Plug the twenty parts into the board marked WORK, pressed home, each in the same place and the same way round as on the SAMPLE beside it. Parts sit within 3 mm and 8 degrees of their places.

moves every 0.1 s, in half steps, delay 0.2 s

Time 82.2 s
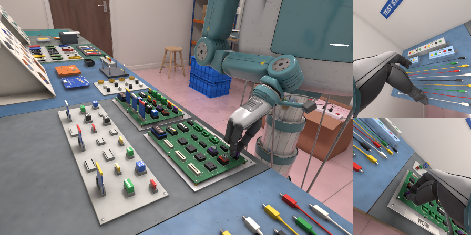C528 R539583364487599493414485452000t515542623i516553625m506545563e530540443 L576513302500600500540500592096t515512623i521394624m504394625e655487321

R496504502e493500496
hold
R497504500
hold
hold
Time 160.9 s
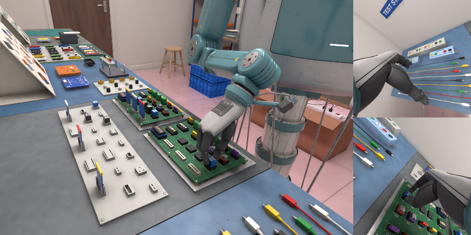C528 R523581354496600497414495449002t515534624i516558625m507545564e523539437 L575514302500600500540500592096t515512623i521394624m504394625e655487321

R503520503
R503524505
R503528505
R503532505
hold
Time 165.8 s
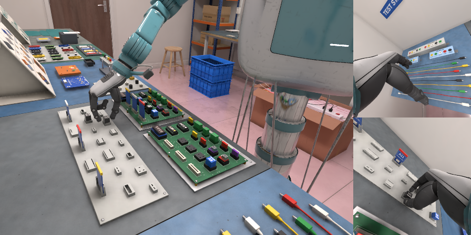C528 R450584402497600498414496449013t515527624i515567626m506543574e490506481 L575514302500600500540500592096t515512623i521394624m504394625e655487321

R500500500
Rt500501501i500496500
Rt500503501i501494500
Rt500504501i501494500
Rt500506500i501493500
Rt500506500i501494500
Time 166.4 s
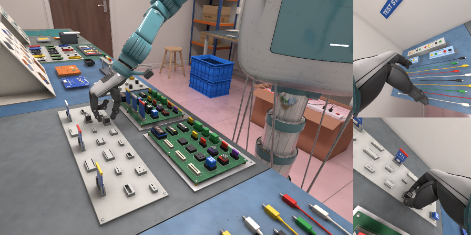C528 R450584402497600499414497449011t515528625i515564626m506543574e489506480 L575514302500600500540500592096t515512623i521394624m504394625e655487321

Rt500506500i500495500
Rt500503499i500496499
Rt500507497i501491497m500500499
Rt501511496i502487495m500500497
Rt501513496i502486495
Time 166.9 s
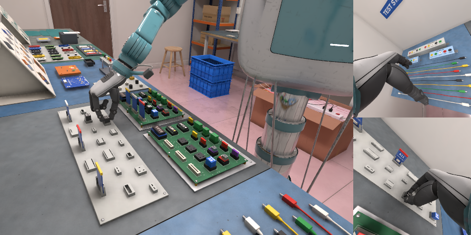C528 R450584402497600499414497449004t515533625i516560627m506543574e489506480 L575514302500600500540500592096t515512623i521394624m504394625e655487321

Ri502487495m500500497
R500496500m500500497
R500490500m500500497
R500486500i502488496m500500497
R500484500
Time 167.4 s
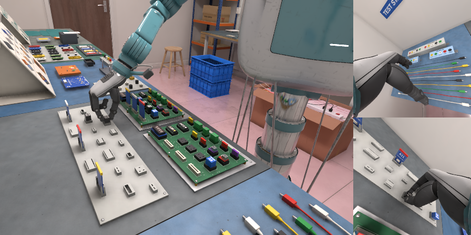C528 R450584402497600499414497449003t515533625i516558626m506543570e489506480 L575514302500600500540500592096t515512623i521394624m504394625e655487321

Rm500500497
hold
hold
R518494489m500500497
R539486476e504510495
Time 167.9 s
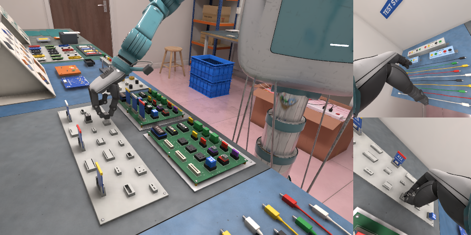C528 R450581402497600499414497449003t515533625i516558626m506544566e488504481 L575514302500600500540500592096t515512623i521394624m504394625e655487321

R561482463e509522489
R577478453m500501499e514534480
R588478446e521544473
R592478445e524552463
R593482443501500498500
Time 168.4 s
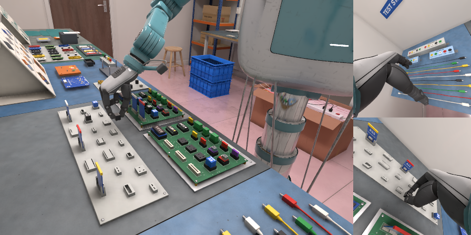C528 R462577395497600499414497449003t515533625i516558626m506544563e491509479 L575514302500600500540500592096t515512623i521394624m504394625e655487321

R593486443
R593492443
R593498443501498498500
R593506443e547550435
R593514443e552544434
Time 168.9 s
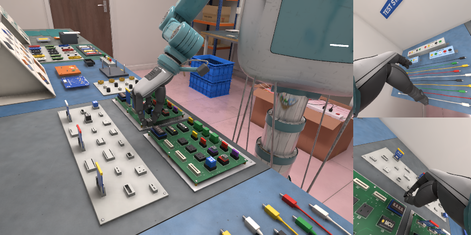C528 R487573380498600499414498449003t515533625i516558626m506545563e500525466 L575514302500600500540500592096t515512623i521394624m504394625e655487321

R589520445500500497500e556538437
R584522448e557532443
R568520458e546522455
R549516471
R526510485
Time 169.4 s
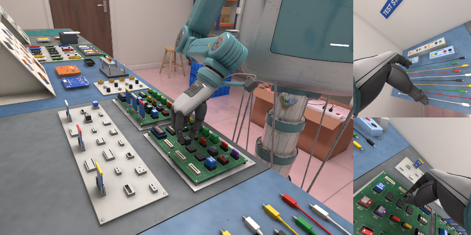C528 R511577365499600500414499449003t515533625i516558626m506545563e514536449 L575514302500600500540500592096t515512623i521394624m504394625e655487321

hold
R500502500500498500500
hold
hold
R499502502
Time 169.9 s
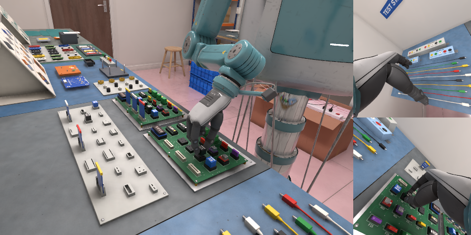C528 R517579361499600500414499448003t515533625i516558626m506545563e519538445 L575514302500600500540500592096t515512623i521394624m504394625e655487321

R499506502
R500508500
R500506500
R500504500
R500502500
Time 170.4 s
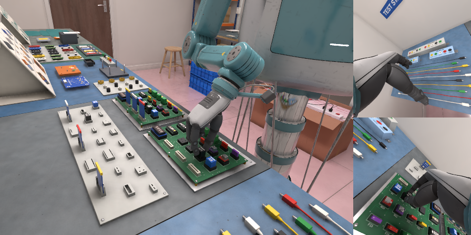C528 R517580361499600500415499448003t515533625i516558626m506545563e519538445 L575514302500600500540500592096t515512623i521394624m504394625e655487321

hold
hold
Rt502520493i504480492
R500502500t504530486i506471485
R502506501t504532485i505469483
R502512501t504532485i504468483
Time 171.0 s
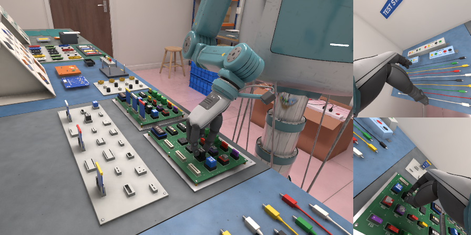C528 R517581361499600500415499448003t515533625i517558626m506545563e519538445 L575514302500600500540500592096t515512623i521394624m504394625e655487321

R503516503
R502522504
R503528505
R503532505
R503532505
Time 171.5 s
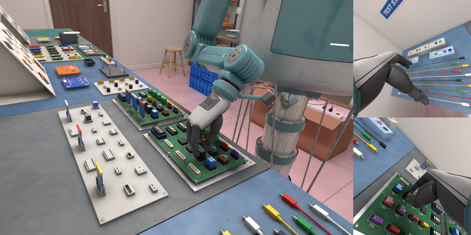C528 R518581361498600499415498448002t514534624i516558625m506545563e519538445 L576513302500600500540500592096t515512623i521394624m504394625e655487321

R502528507
R503522505
R502516504
R500508503
R499504502
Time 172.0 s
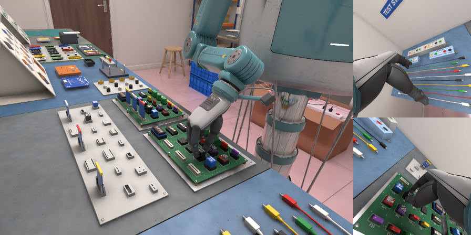C528 R518582361498600498414498448002t514535624i516558625m506545563e519538446 L576514302500600500540500592096t515512623i521394624m504394625e655487321

R499502502
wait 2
Rt502517495i503483494
R500502500t499500500i500499500
R500500500t500499500i500501500
Rt500499500i500501500
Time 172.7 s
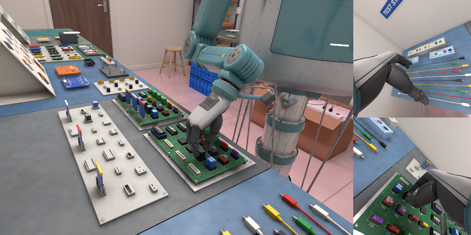C528 R517581361499600499415499448003t514534624i516558626m506545563e519538445 L575513302500600500540500592096t515512623i521394624m504394625e655487321

R499500502t501499499i500502499
R499496502t500498499
R500488500t501494499i499507499m500500502
R499478502t501495500m500499507
R488472505t501497501i499505500m500500505
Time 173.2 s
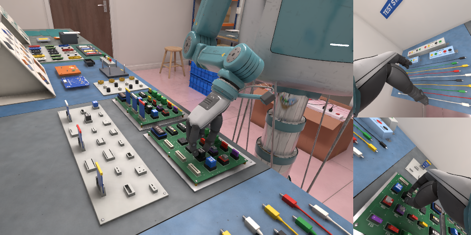C528 R517581361499600500415499448007t514531624i516561625m506545563e519538445 L575514302500600500540500592096t515512623i521394624m504394625e655487321

R471470515m500500503e474492512
R454474524m500499504e462486523
R439478532i500499500e457482535
R424484540499502502500m500499504e450474549
R412488548
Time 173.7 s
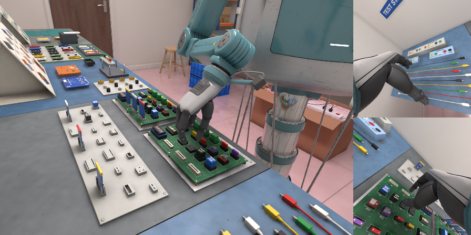C528 R510574365499600500415499448013t515527624i515567625m507543570e514536448 L575514302500600500540500592096t515512623i521394624m504394625e655487321

R405492550m500501502
R405496550
R405498550
R405500550e452440553
R403504552e456438549
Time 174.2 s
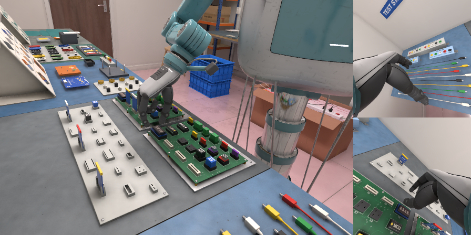C528 R486571378498600499414498449013t515527624i515567625m507543573e501527463 L575513302500600500540500592096t515512623i521394624m504394625e655487321

R403506552500500503500e464442545
R405508550e470446538
R405510550499502502500e476448532
R403512552e478452526
R406514551e480460517
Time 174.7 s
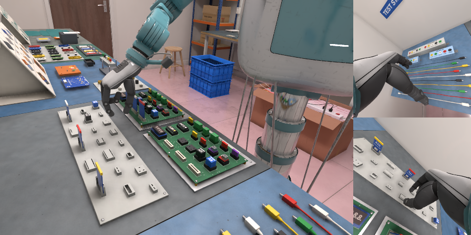C528 R460572391498600499414497448013t515527624i515566625m507543574e490511476 L575514302500600500540500592096t515512623i521394624m504394625e655487321

R417516542e484470510
R430518535e487480502
R450520528e491488498
R465522520
R481524510
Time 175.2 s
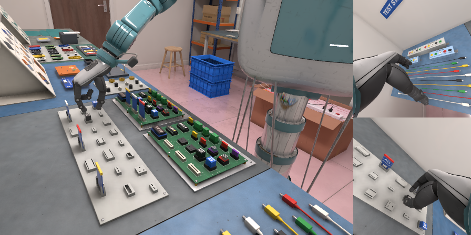C528 R438577403498600499414497449013t515527624i515566625m507543574e485501479 L575514302500600500540500592096t515512623i521394624m504394625e655488321

R495526503
R501524498
R501522498
hold
R500504500
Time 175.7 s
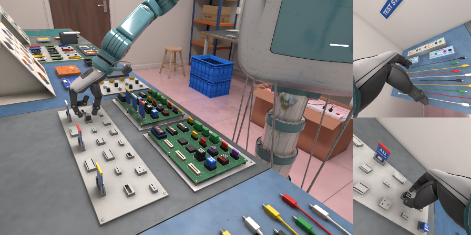C528 R435583404497600499414497449013t515527624i515566625m507543574e485503477 L575514302500600500540500592096t515512623i521394624m504394625e655487321

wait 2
Rt500505500i500496500
hold
Rt500505500i500496500
Rt500505500i500496500
Rt500505500i500496500
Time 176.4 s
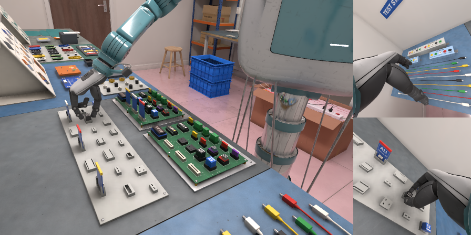C528 R435584404497600499414497449008t515531625i515563625m507543574e486505477 L575514302500600500540500592096t515512623i521394624m504394625e655487321

Rt500505500i501496500
Rt500502499i500499499
Rt501506498i501494498m500500499
Rt501510496i501490497m500500497
Rt501512496i502489497
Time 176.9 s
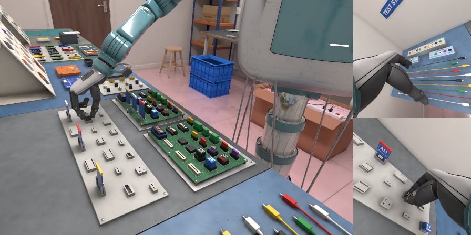C528 R435584404497600499414497449004t515533625i516561625m507544574e486504477 L575514302500600500540500592096t515512623i521394624m504394625e655487321

R500498500m500500497
R500494500i502489496m500500497
R500488500m500500497
R500484500m500500497
R502488501
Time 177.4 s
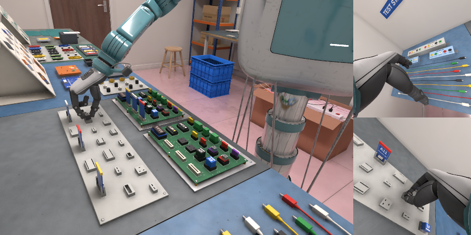C528 R435583404497600499414497449002t515535624i516560625m507544569e485504477 L575514302500600500540500592096t515512623i521394624m504394625e655487321

R500494500m500500497
hold
hold
Rm500500497
R510498498
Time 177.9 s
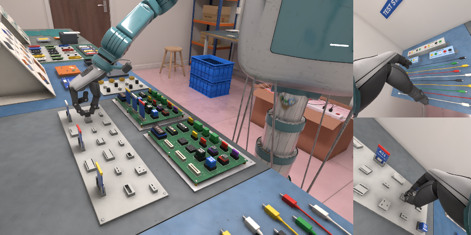C528 R435581404497600499414497449002t515535624i516560625m507544566e485503478 L575514302500600500540500592096t515512623i521394624m504394625e655487321

R526492488499500502500
R548488478
R570486470
R585482462e520524501
R590480459e520528496
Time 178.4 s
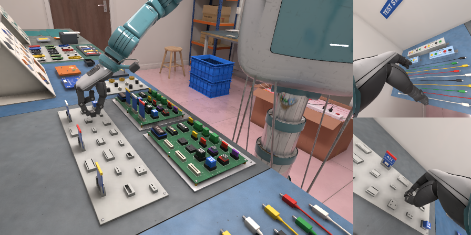C528 R442579401497600498414496449002t515535624i516560625m507544563e487504479 L575514302500600500540500592096t515512623i521394624m504394625e655487321

R593480459e523534488
R594482457e526540482
R594484457e526544475
R593488459e532548469
R593492459e537550463
